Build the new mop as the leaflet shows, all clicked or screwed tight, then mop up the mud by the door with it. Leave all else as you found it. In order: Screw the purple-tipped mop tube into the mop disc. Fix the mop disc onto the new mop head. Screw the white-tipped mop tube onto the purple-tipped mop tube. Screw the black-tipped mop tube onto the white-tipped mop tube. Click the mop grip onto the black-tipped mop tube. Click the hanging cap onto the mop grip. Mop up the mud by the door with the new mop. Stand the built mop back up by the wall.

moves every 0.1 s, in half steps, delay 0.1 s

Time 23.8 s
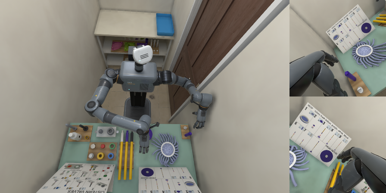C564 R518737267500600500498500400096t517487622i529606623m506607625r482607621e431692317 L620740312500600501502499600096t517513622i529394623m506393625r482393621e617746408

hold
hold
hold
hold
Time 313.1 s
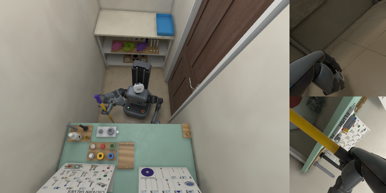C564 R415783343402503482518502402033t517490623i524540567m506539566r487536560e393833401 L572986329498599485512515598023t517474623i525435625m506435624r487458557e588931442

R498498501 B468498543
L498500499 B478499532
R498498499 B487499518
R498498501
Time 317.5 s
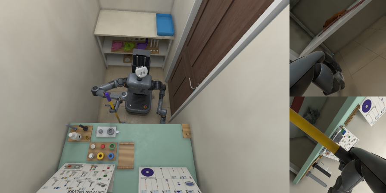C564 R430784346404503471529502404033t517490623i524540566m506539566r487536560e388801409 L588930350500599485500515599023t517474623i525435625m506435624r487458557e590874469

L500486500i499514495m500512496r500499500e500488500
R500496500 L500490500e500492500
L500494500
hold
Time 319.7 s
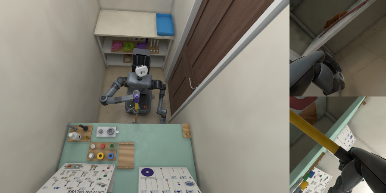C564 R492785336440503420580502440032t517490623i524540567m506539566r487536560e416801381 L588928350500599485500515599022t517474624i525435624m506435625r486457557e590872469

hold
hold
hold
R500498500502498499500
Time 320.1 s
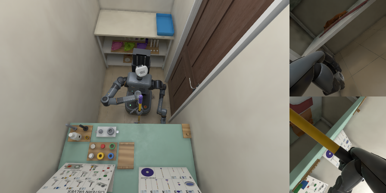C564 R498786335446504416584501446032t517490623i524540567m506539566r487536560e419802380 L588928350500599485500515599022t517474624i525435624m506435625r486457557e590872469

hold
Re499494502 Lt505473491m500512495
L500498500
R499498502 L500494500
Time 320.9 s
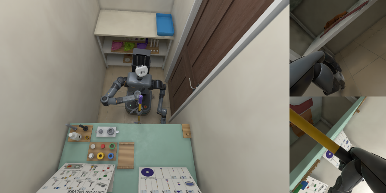C564 R498786335446504416584501446032t517490623i524540567m506539566r487536560e418801380 L588926350500599485500515599022t518474624i525435624m506435624r486457557e591871469

Re500492500 L498486499e498484499
Re500490500 L500482500e500482500
Re500488500 L500478500e500480500
Re498488499 L500476500e500478500
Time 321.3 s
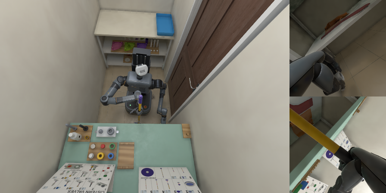C564 R498786335446504416584501446032t517490623i524540566m506539566r487536560e418798380 L588923350500599485500515599022t518474624i525435624m506435624r486457557e590867469

Re498486499 L500474500t502473491i499514496e500474500
Re498486499 L500474500e500472500
Re498484499 L500472500e500470500
Re498484499 L500468500e500470500
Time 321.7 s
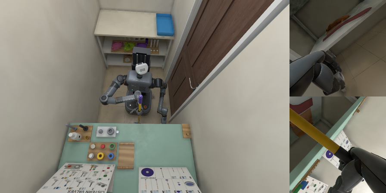C564 R498786335446504416584501446032t517490623i524540566m506539566r487536560e417795381 L588917350500599485500515599022t517474624i525435625m506435624r486457557e590860469

Re498482499 L499466502e500468500
Re500482500 L499464502e499466502
Re499480502 L500464500e500462500
Re499480502 L500462500e500462500
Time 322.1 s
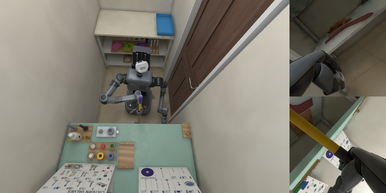C564 R498786335446504416584501446032t517490623i524540566m506539566r487536560e416791381 L588909350500599485500515599022t517474624i525435625m506435624r486457557e590853469

Re499478502 L500460500e500460500
Re499478502 L500458500e500460500
Re499478502 L500458500e500458500
Re499478502 L500456500e500458500
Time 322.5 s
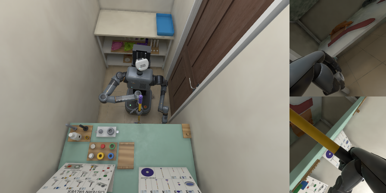C564 R498786335446504416584501446032t517490623i524540566m506539566r487536560e416786381 L588901350500599485500515599022t517474624i525435625m506435624r486457557e590844469

Re499476502 L499454502e500458500
Re499478502 L499454502e502458501
Re501478502 L500454500e502458501
Re501478502 L500454500e502458501
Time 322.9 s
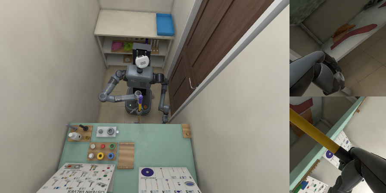C564 R498786335446503416584501446032t517490623i524540566m506539566r487536560e416782382 L588892350500599485500515599022t517474624i525435625m506435624r486457557e591837469

Re501478502 L500454500e500458500
Re501476502 L500456500e500458500
Re501476502 L500456500e500458500
Re501476502 L500458500e500458500
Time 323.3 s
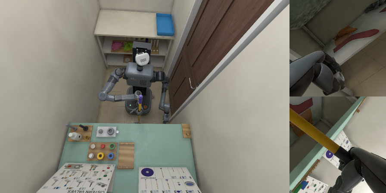C564 R498786335446504416584501446032t517490623i524540566m506539566r487536560e416776382 L588881350500599485500515599022t517474624i525435625m506435624r486457557e591826469

Re503476503 L499458502e500458500
Re503478503 L500458500e502458501
Re503478503 L500458500e501458502
Re503476503 L500458500e500458500
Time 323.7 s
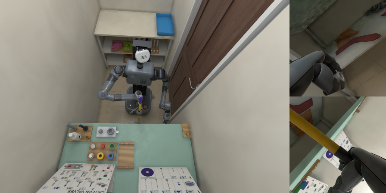C564 R498786335446504416584501446032t517490623i524540566m506539566r487536560e417771383 L588872350500599485500515599022t517474624i525435625m506435624r486457557e591817469

R499496502e503476503 L499458502e498458501
Re503476503 L499458502e500458500
Re503476503 L500460500e500460500
Re503478505 L500460500e500460500
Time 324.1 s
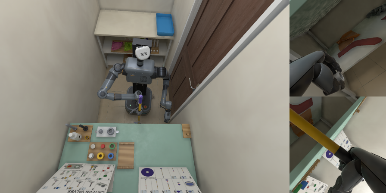C564 R498786335446504416584501446032t517490623i524540566m506539566r487536560e417766384 L588863350500599485500515599022t517474624i525435625m506435624r486457557e591808469

Re505476504 L500458500e500460500
Re505476504 L500458500e500460500
Re505478504 L500458500e500460500
Re505478504 L500460500e500460500
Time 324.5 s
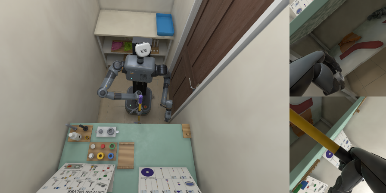C564 R498786335446504416584501446032t517490623i524540566m506539566r487536560e418761385 L588855350500599485500515599022t517474624i525435625m506435624r486457557e591800469

Re505476504 L499460502e500460500
Re505476504 L499460502e499460502
Re505476506 L499462502e500460500
R501496502e507476504 L500462500e498460499
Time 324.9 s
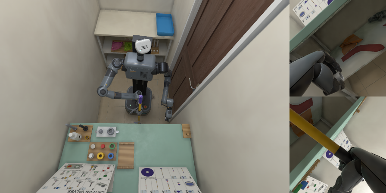C564 R498786335446504416584501446032t517490623i524540566m506539566r487536560e419756385 L588846350500599485500515599022t517474624i525435625m506435624r486457557e591791469

Re507476504 L500464500e498460499
Re507476504 L502466501e498460499
Re507476504 L499470502e498462499
Re505480504 L500470500e498468499
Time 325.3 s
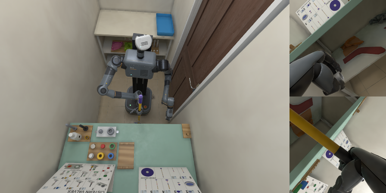C564 R498786335446504416584501446032t517490623i524540566m506539566r487536560e421751386 L588839350500599485500515599022t517474624i525435625m506435624r486457557e591783469

R500496500e505484504 L500472500e498472499
Re505484504 L500474500e500476500
Re504486501 L499476502e500476500
Re503488503 L499478502e500480500
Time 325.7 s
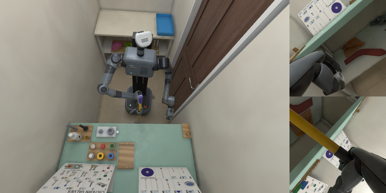C564 R498786335446504416584502446032t517490623i524540566m506539566r487536560e423748387 L588833350500599485500515599022t517474624i525435625m506435624r486457557e590777469

Re503488503 L499480502e500482500
Re503490503 L500482500e500484500
L500484500e500486500
L500488500e500488500
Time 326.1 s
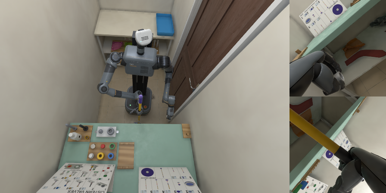C564 R498786335446504416584502446032t517490623i524540566m506539566r487536560e423745387 L588829350500599485500515599022t517474624i525435625m506435624r486457557e590774469

L500490500e500492500
L499492502e500494500
L499494502
hold
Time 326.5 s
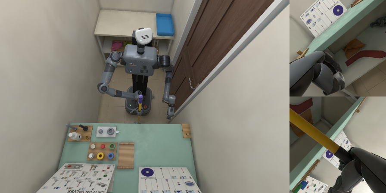C564 R498786335446504416584502446032t517490623i524540566m506539566r487536560e424745388 L588828350500599485500515599022t517474624i525435625m506435624r486457557e590772469

hold
R500502500 L466474489502506507500
R500510500 L430450476504512514500
R500516500 L417440470505516518500
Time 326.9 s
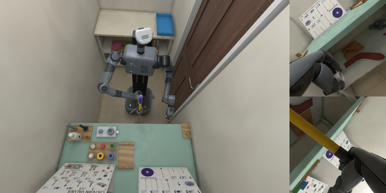C564 R498787335446504416584502446032t517490623i524540566m506539566r487536560e424745388 L581823348495599487503514599022t517474624i525435625m506435624r486457557e592772466

R500516500 L417440470503518518500
R502514501 L422436468499518516500
R502514501 L425434464497518518500
L430432462494520519500
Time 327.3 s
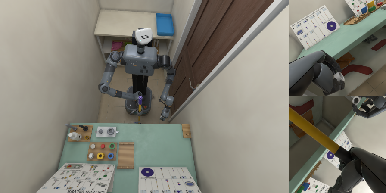C564 R499790334446504416584501446032t517490623i524540566m506539566r487536560e425747388 L565811342482598488513514598022t517474624i525435625m506435624r486457557e595773459

L433428459490522518500
L441426453487522515500
L448424451485520514500
L456422447481520515500
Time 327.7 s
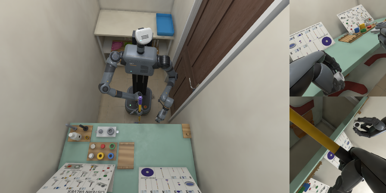C564 R499791334446504416584501446033t517490623i524540566m506539566r487536560e425747389 L549794330467593485527525593022t517474624i525435625m506435624r486457557e599774443

R499498502 L461420444477520514500
L466420441476520511500
L470420443474520511500
L474420442472520510500e505486437
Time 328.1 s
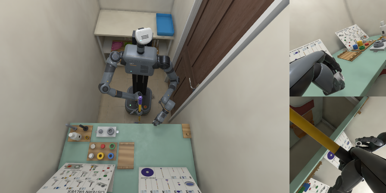C564 R499791335446504416584501446033t517490623i524540566m506539566r487536560e425747389 L542779319458587476537541584022t517474624i525435625m506435624r486457557e601772432

R500498500 L478418441469520507500e503484436
L484418443467518506500e502478438
L487420446467518505500e503476442
L489424448467518505500
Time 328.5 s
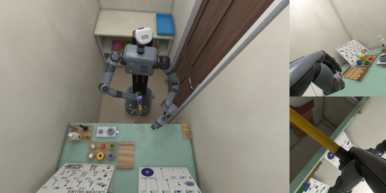C564 R499791334446504416584501446033t517490623i524540566m506539566r487536560e425747389 L537759304448577462546562563022t517474624i525435625m506435624r486457557e602767415

L490426451468516503500
L493428456466516500500
L493430462465516500500
L494434465465514500500
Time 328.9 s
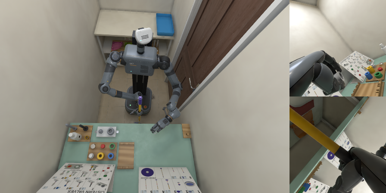C564 R499791335446504416584501446033t517490623i524540566m506539566r487536560e425747389 L535744294442565452552576540022t517474624i525435625m506435624r486457557e601762404

L495436467465514498500
L494438473466514496500
L494440479466514496500
L495444484466514496500
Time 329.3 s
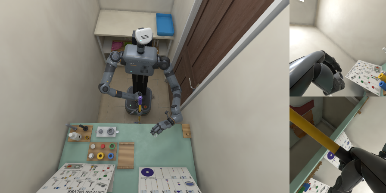C564 R499791334446504416584501446033t517490623i524540566m506539566r487536560e425747389 L534730287437553443556581514022t517474624i525435625m506435624r486457557e596759394

L493444488466514496500
L492448493466514494500
L491450501466514494500
L489452507466514494500
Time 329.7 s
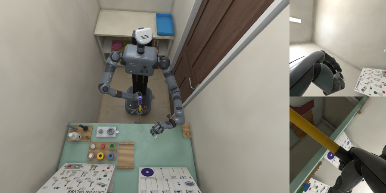C564 R499791334446504416584501446033t517490623i524540566m506539566r487536560e425747389 L532720285434542438560580490022t517474624i525435625m506435624r486457557e592756388

L488454511466516494500
L488458519467516492500
L485462527467516492500
L483464535467516492500
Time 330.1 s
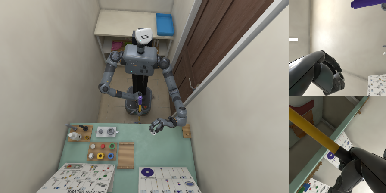C564 R499791334446504416584501446033t517490623i524540566m506539566r487536560e425747389 L529710288428530437561571464022t517474624i525435625m506435624r486457557e588753383

L482466538467516492500
L481470549467516492500
L479474556469518493500
L476476564469520493500
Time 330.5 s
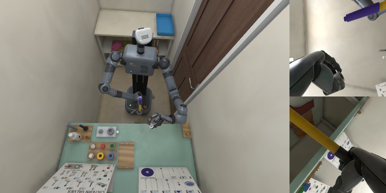C564 R499791334446504416584501446033t517490623i524540566m506539566r487536560e425747389 L525703297422519440559555441022t517474624i525435625m506435624r486457557e587752382

L475478568469520493500
L475482574469520493500
L475486582471522493500e503508509
L473490588471522493500e503510509
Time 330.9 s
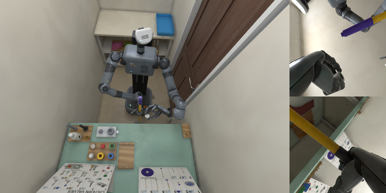C564 R498791334446504416584501446033t517490623i524540566m506539566r487536560e425747389 L520698312415510449551536422022t517474624i525435625m506435624r486457557e586753382

L472492590471522493500e500512508
L474494592472524496500e497514510
L474498597472526496500
L473500601472526496500
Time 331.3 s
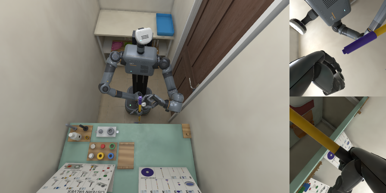C564 R499791334446504416584501446033t517490623i524540566m506539566r487536560e425747389 L513696335407503464536513408022t517474624i525435625m506435624r486457557e586757385

L475500595474524496500
L486500560484516499500
L495500522
hold
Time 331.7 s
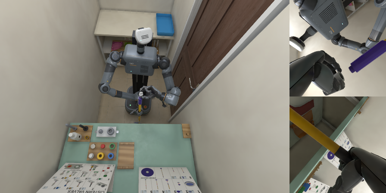C564 R498791335446504416584501446033t517490623i524540566m506539566r487536560e425747389 L509696349403501475525500403022t517474624i525435625m506435624r486457557e585759387

hold
R500500500
R499504502
R499508502
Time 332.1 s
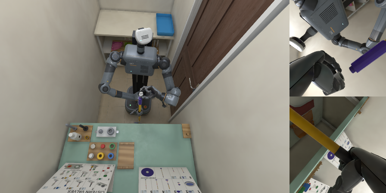C564 R498792334446504416584501446033t517490623i524540566m506539566r487536560e425748389 L510696348403501475525501403022t517474624i525435625m506435624r486457557e585759387

R499510502
R500510500
R500512500
R499512502
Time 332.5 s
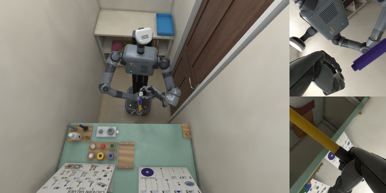C564 R499794334446504416584501446032t517490623i524540566m506539566r487536560e426749389 L510696348403501475525501403022t517474624i525435625m506435624r486457557e585759387

R499498502
hold
hold
hold
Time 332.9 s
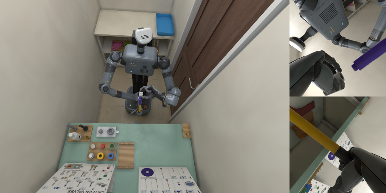C564 R499794334446505416584501446033t517490623i524540566m506539566r487536560e426749389 L510696348403501475525501403022t517474624i525435625m506435624r486457557e585759387

hold
hold
hold
L498512499
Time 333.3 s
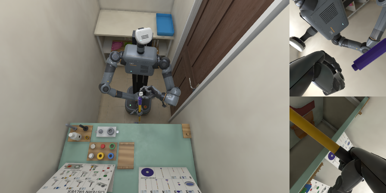C564 R499794335446505416584501446033t517490623i524540566m506539566r487536560e426749389 L510696348403501475525501403022t517474624i525435625m506435624r486457557e585759387

L499524498
L499528498
L498526499
L500520500
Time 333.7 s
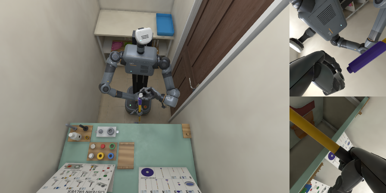C564 R499794335446505416584501446033t517490623i524540566m506539566r487536560e426749389 L509702348403500475525501403022t517474624i525435625m506435624r486457557e584762390

L500514500
L500512500
L500512500
hold
